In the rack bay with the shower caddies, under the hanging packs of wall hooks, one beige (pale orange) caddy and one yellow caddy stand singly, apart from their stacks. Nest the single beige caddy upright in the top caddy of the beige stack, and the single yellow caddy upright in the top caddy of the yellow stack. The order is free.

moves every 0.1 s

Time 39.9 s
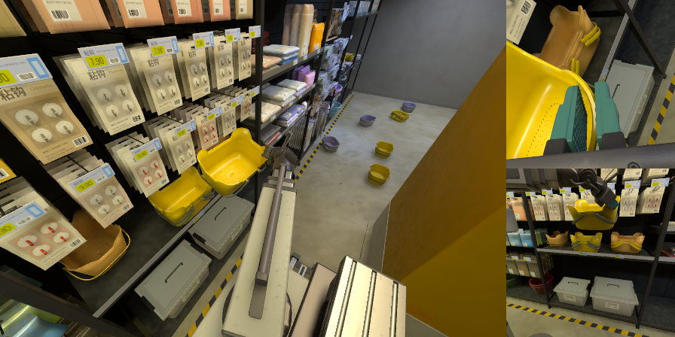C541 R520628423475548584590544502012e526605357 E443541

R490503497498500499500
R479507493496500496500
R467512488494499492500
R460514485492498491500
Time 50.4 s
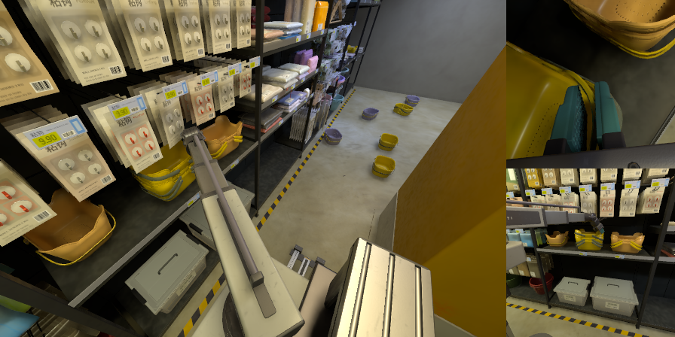C541 R427639454479571568598517514012e448605398 E443541

hold
hold
hold
hold
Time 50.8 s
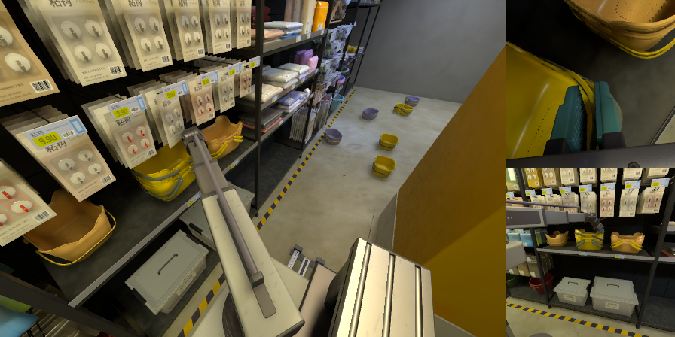C541 R427639454479571568598517514012e448605398 E443541

hold
hold
hold
hold
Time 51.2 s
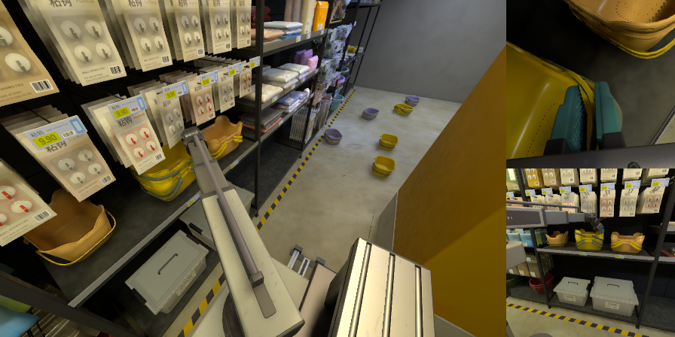C541 R427639454479571568598517514012e448605398 E443541

hold
hold
hold
hold
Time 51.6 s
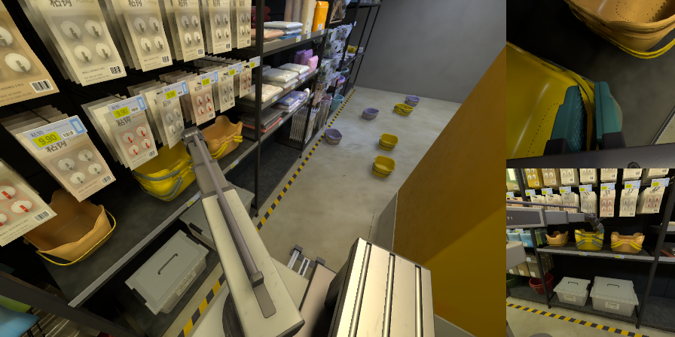C541 R427639454479571568598517514012e448605398 E443541

hold
hold
hold
R499501500500500500530
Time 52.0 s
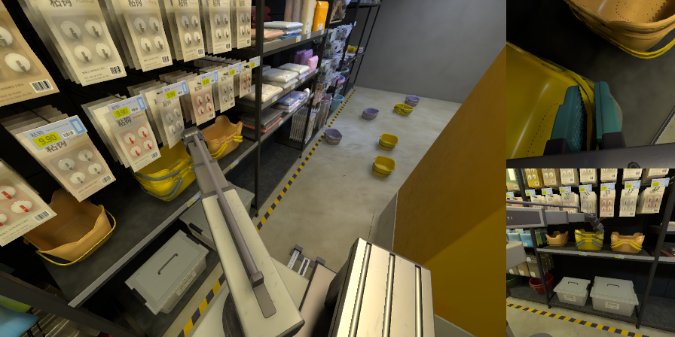C541 R427639454479571568598517514012e448605398 E443541

hold
R500500500
hold
hold
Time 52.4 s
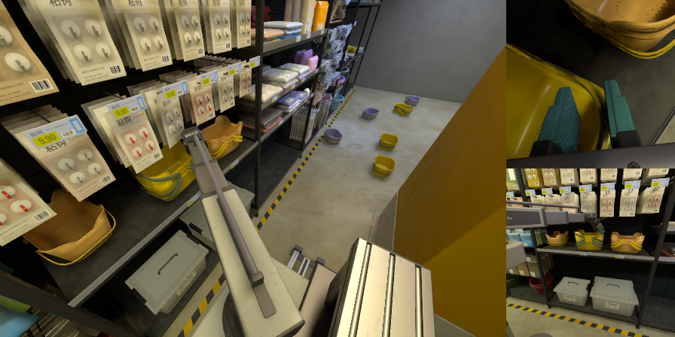C541 R427639454479570568598516514032e448605398 E443541

hold
hold
hold
hold
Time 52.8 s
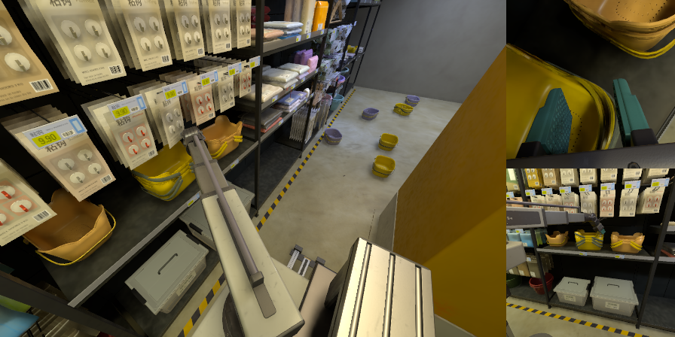C541 R427639454479570568598517514042e448605398 E443541

R500497500502498500500
R501493500505496501500
R502489500508494501500
R502485500511492502500
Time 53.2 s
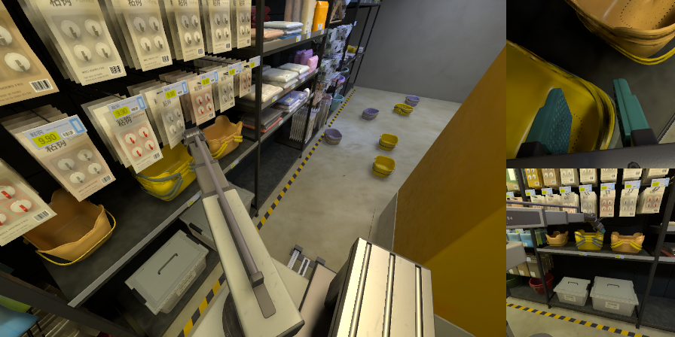C541 R428638454476567570597517518042e450605397 E443541

R502482499513491502500
R505479497515490503500
R512478497515492504500
R520480501514493503500
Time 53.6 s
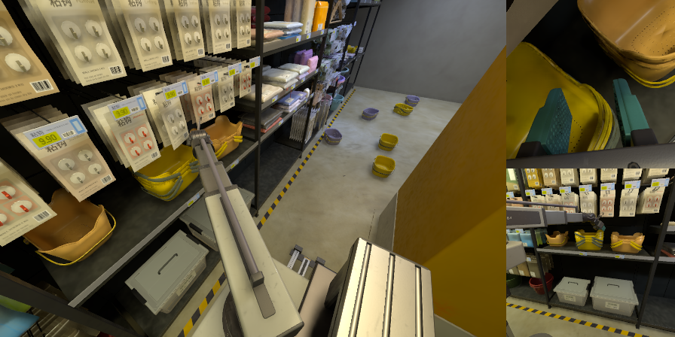C541 R430630453463551578593515534042e457605392 E443541

R528491510507491500500
R530502517500489497500
R522508516497485496500
R510508510497483495500
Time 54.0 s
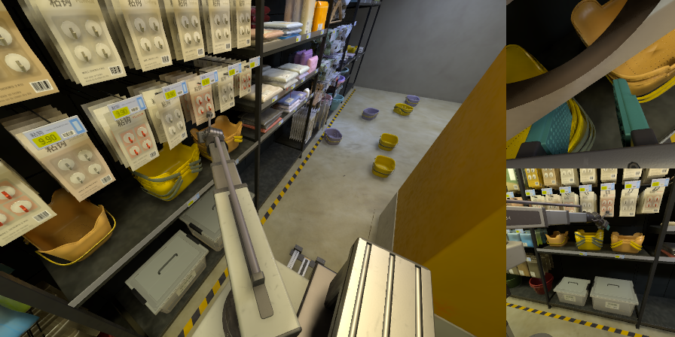C541 R440629458453549574587512548042e470605398 E443541

R502506504498481496500
R499506500498481497500
R499505499499481497500
R498504498499481497500
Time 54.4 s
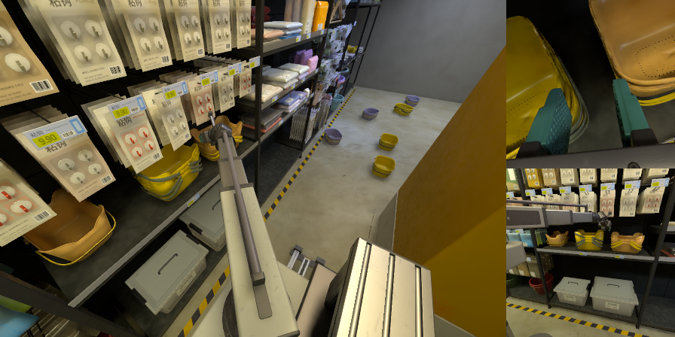C541 R440631459439553558573509568042e476605406 E443541

R498502497500481498500
R498500497500481499500
R499498497501480501500
R500496499502481502500
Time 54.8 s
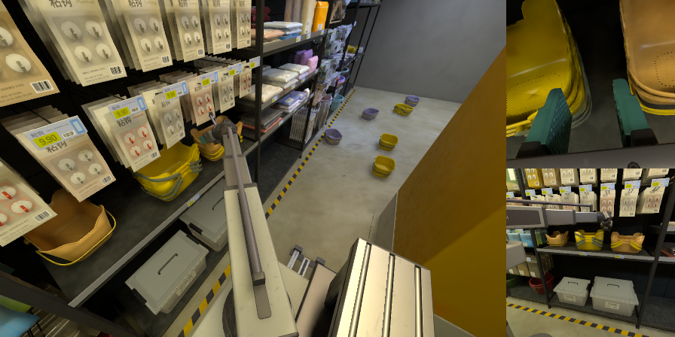C541 R440631458426554541552507585042e480605413 E443541

R499493501504482505500
R499489504505483506500
R499487505504486507500
R499488505503490507500
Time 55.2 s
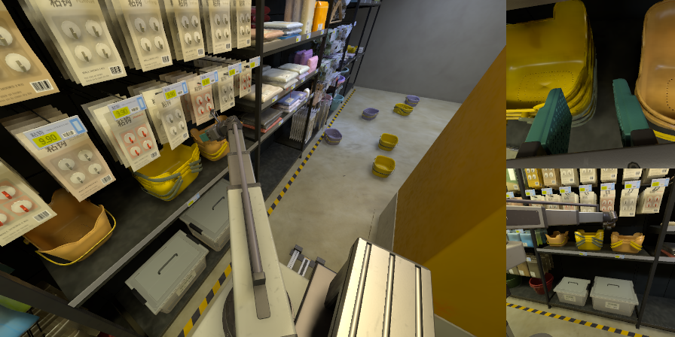C541 R439627459415546525531505595042e484605422 E443541

R499492503502495505500
hold
hold
hold
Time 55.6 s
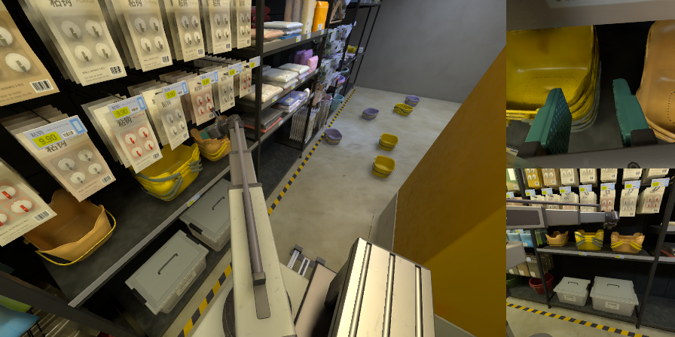C541 R439625460412542522527505596042e485605424 E443541

hold
hold
hold
hold
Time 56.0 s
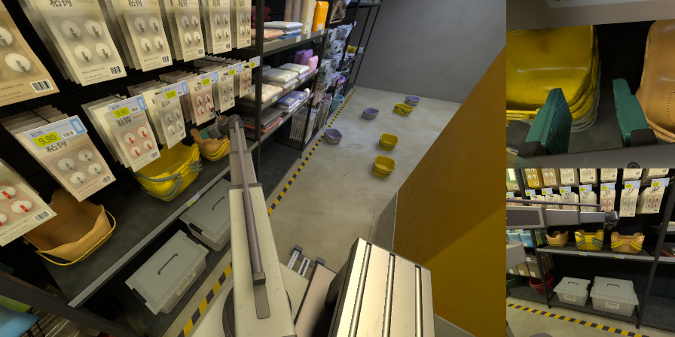C541 R439625460412542522527505596042e485605424 E443541

R500504500e500504501
R500512500e500512501
R500521500e500520501
R500526500e500524501
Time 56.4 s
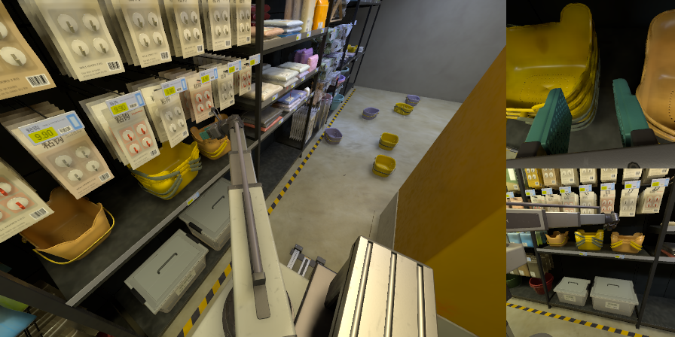C541 R439625460412542522527505596042e485605424 E443541

R500525500e500525501
R500519500e500519501
hold
hold
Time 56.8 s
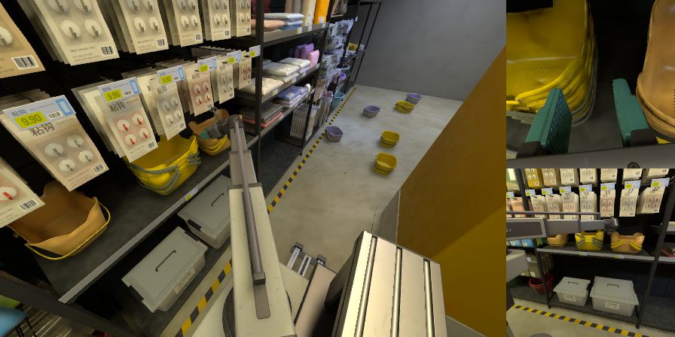C541 R439625460412542522527505596042e485605424 E443541

hold
hold
hold
hold
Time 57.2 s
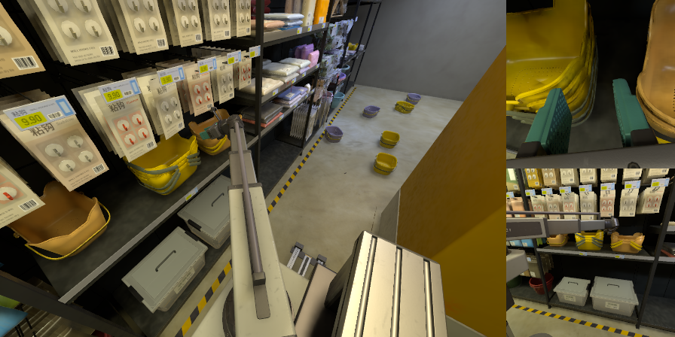C541 R439625460412542522527505596042e485605424 E443541

hold
hold
hold
hold
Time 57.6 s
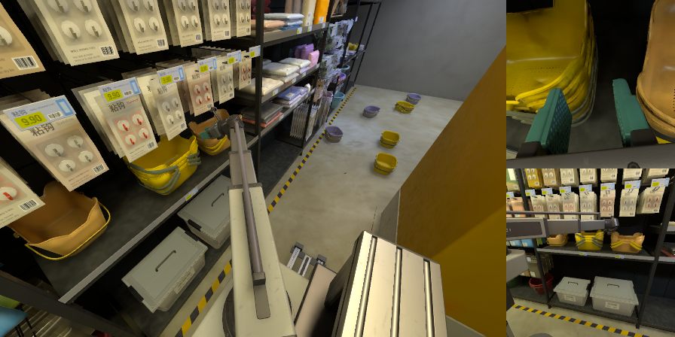C541 R439625460412542522527505596042e485605424 E443541

hold
hold
R496493501501494504503
R493487504503489508508
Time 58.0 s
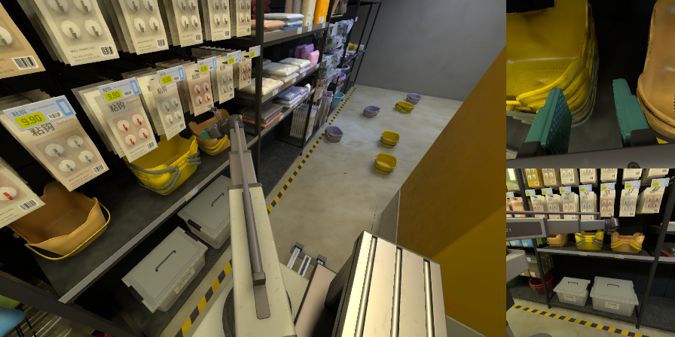C541 R439625460411541520524505597042e485605425 E443541

R492488515503485507500
R493494524503484504500
R497502525502484499500
R501508518502484495500
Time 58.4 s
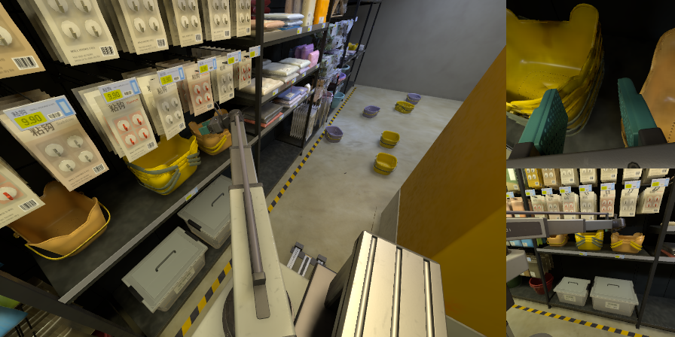C541 R436622467406535503503502600050e485605441 E443541

R504509509502485494500
R505507504501487495500
R504505502501491497500
R503504501501493498500
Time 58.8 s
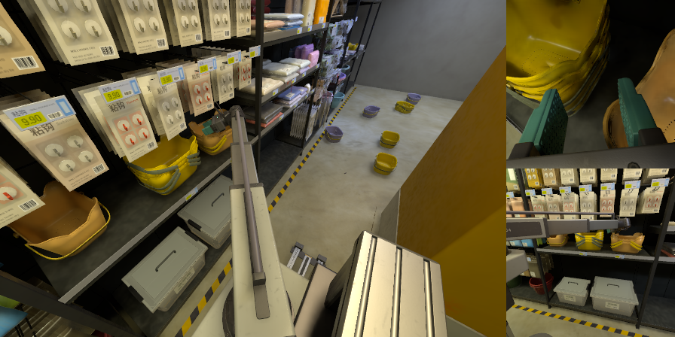C541 R438625469410541488487500599050e485605451 E443541

R502502500
hold
hold
hold
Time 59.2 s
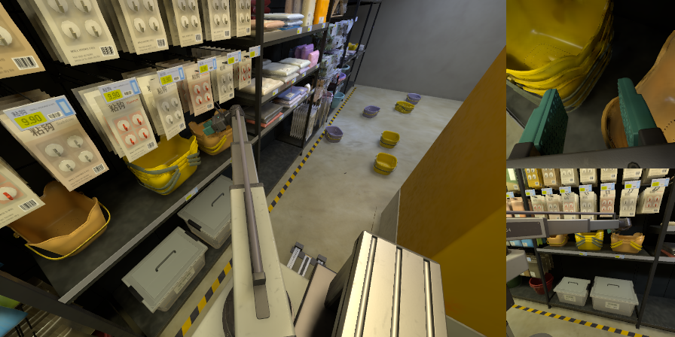C541 R438625470411542484483500598050e485605452 E443541

R499506502501500496500
R499512504501500492500
R499515506501500490500
R500515506502500490500
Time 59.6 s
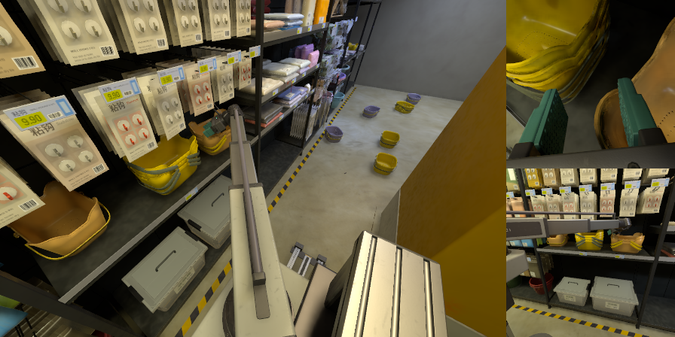C541 R438630471415551485482500598050e483605454 E443541

R501515505502500490500
R501514503502500490500
R501512502502500491500
R500510501501500493500
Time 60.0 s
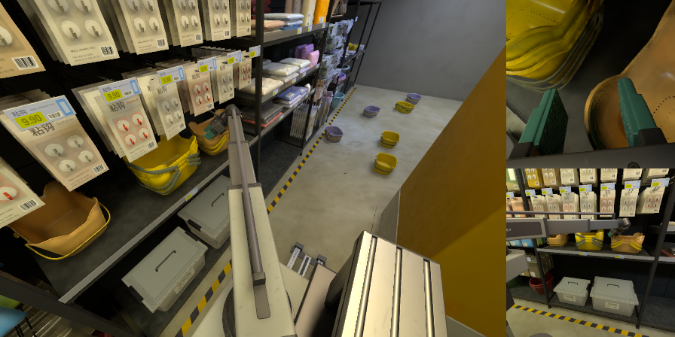C541 R438635473422561486482500598050e480605454 E443541

R500507501501500494500
R500506501501500496500
hold
R500502500500500499500
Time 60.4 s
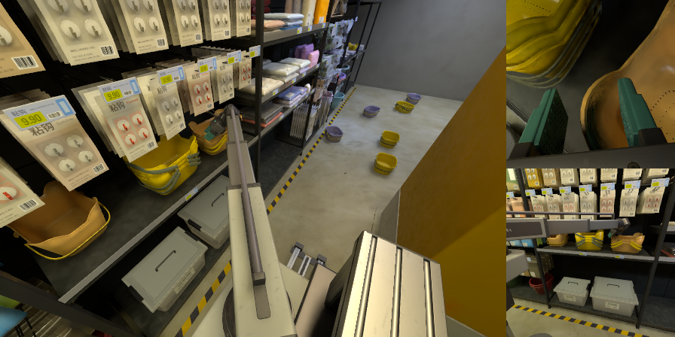C541 R438636473425565487482500598050e479605454 E443541

R500500500
R500500500500500500460
R500499500500500500460
R500499500500500500460
hold
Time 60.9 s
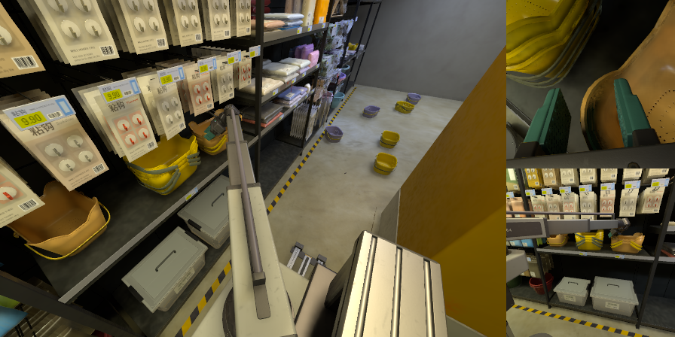C541 R438637473425565487482500598039e479605454 E443541

R500500500500500500460
R500500500500500500465
hold
hold
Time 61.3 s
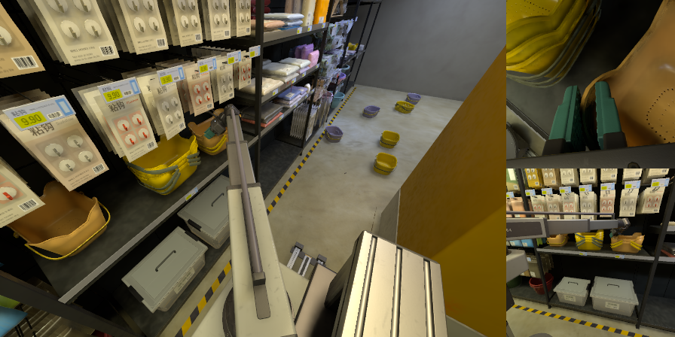C541 R439636473425565487483499598013e479605454 E443541

hold
hold
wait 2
R509500495499498499500
R517500490499497499500
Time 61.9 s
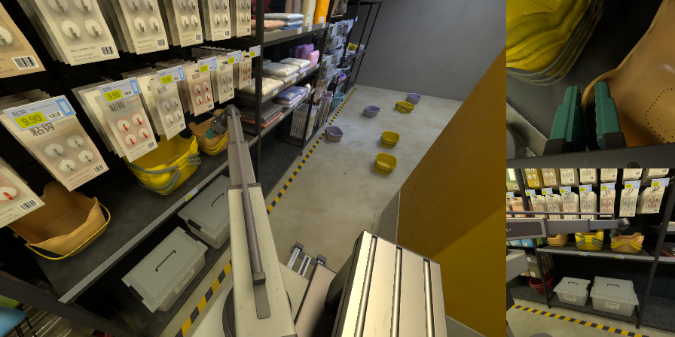C541 R441637472425565486481499598012e480605454 E443541

R524500487499497500500
R524501488499497500500
R524501488499497499500
R523500488499497499500
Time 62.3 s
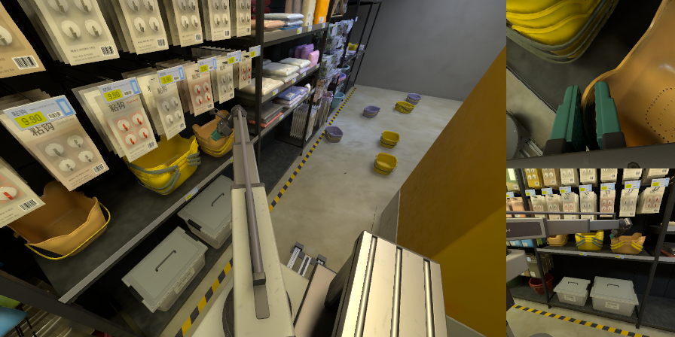C541 R450636467426565482475499597012e487605451 E443541

R523500487
R522500487499499500500
R518501489
R513501493
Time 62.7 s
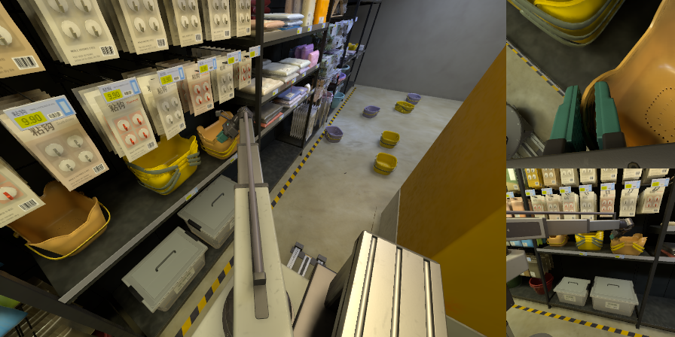C541 R458636462426565481474499596012e494605447 E443541

R507500497
hold
hold
hold
E508500
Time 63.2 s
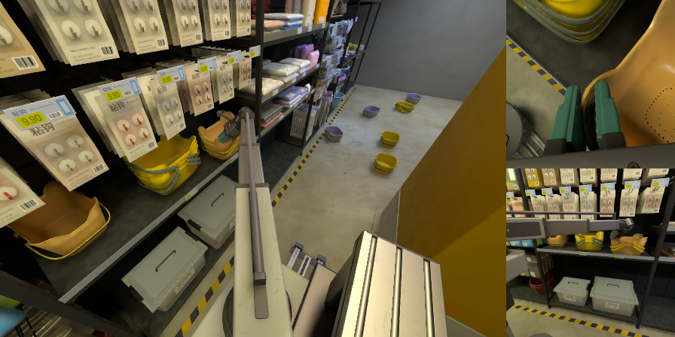C541 R459636462426565481473499596012e496605446 E443541

E531500
E561500
E581500
E581500
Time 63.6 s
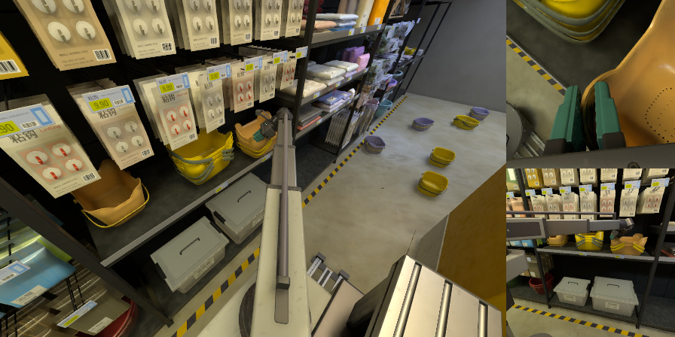C541 R517636465424565499497499600012e549605441 E457541

E559500
hold
hold
hold
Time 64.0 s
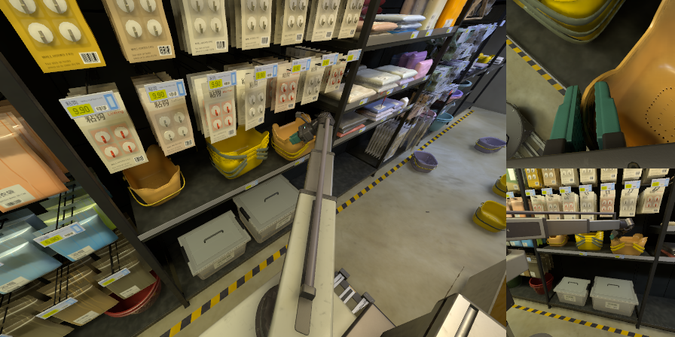C541 R554636460425565510513499599012e582605431 E465541

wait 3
R500500500499500500530
hold
hold
R500500501
hold
hold
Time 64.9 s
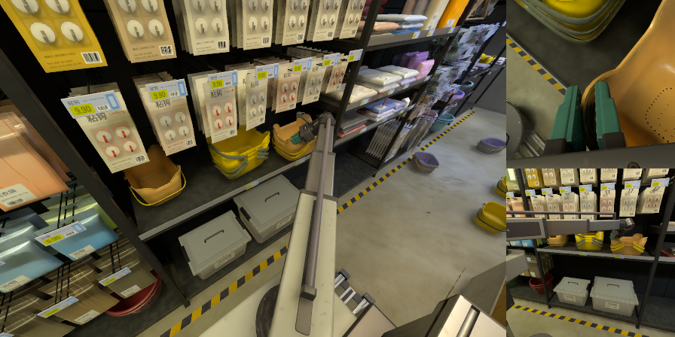C541 R555636460425565510513499599016e583605431 E466541

R500500501499501500500
hold
hold
hold
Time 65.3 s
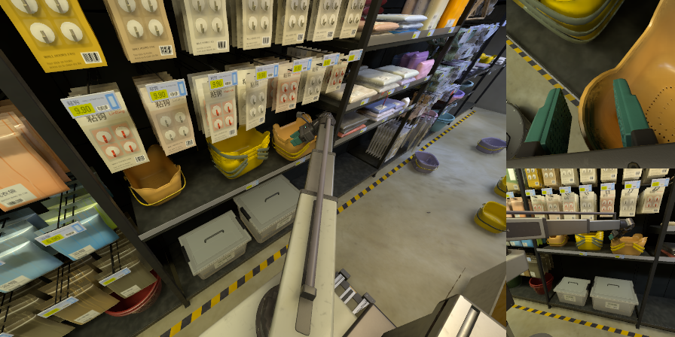C541 R555636460425565510513500599042e583605431 E466541

hold
R500497500500500502500
R500493499500499505500
R500488498501498509500
R501483498502498512500
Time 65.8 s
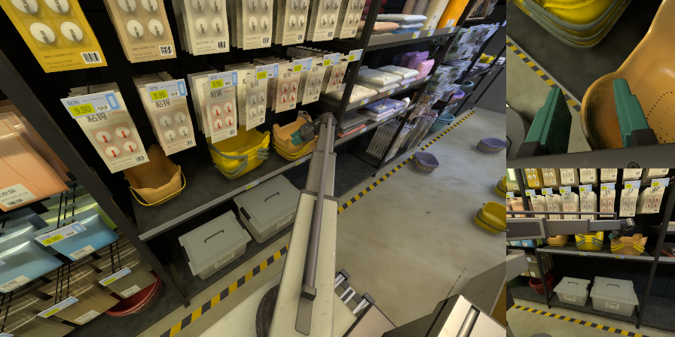C541 R555634460421560510512500599042e585605431 E466541

R504478497502499515500
R506474495502501517500
R498477494502506515500
R485483493503512511500
